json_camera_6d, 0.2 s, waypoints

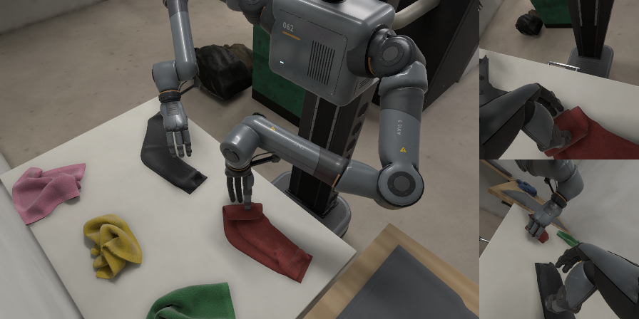R -169 -41 1051, 7 83 56, 21 54 -82, 57, tips 17 10 124, 27 83 125, 6 84 125, -16 84 121. L 17 116 958, 9 94 32, 15 31 -94, 40, tips 17 -19 123, 26 -74 125, 6 -76 125, -15 -76 121. Base. Camera 953, 0 -67 -74
{"right": {"position": [-0.169, -0.041, 1.051], "rotation": [0.976, -0.169, 0.136, 0.207, 0.536, -0.819], "gripper": 0.057, "thumb": [0.017, 0.010, 0.124], "index": [0.027, 0.083, 0.125], "middle": [0.006, 0.084, 0.125], "ring": [-0.016, 0.084, 0.121]}, "left": {"position": [0.017, 0.116, 0.958], "rotation": [0.985, -0.132, 0.114, 0.150, 0.309, -0.939], "gripper": 0.040, "thumb": [0.017, -0.019, 0.123], "index": [0.026, -0.074, 0.125], "middle": [0.006, -0.076, 0.125], "ring": [-0.015, -0.076, 0.121]}, "base": [0.000, 0.000, 0.000]}

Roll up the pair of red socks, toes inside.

{"right": {"position": [-0.169, -0.041, 1.051], "rotation": [0.976, -0.170, 0.137, 0.208, 0.535, -0.819], "gripper": 0.057, "thumb": [0.017, 0.010, 0.124], "index": [0.027, 0.083, 0.125], "middle": [0.006, 0.084, 0.125], "ring": [-0.016, 0.085, 0.121]}, "left": {"position": [0.016, 0.123, 0.965], "rotation": [0.985, -0.132, 0.114, 0.148, 0.289, -0.946], "gripper": 0.040, "thumb": [0.017, -0.018, 0.123], "index": [0.026, -0.075, 0.125], "middle": [0.006, -0.076, 0.125], "ring": [-0.015, -0.075, 0.121]}, "base": [0.000, 0.000, 0.000]}
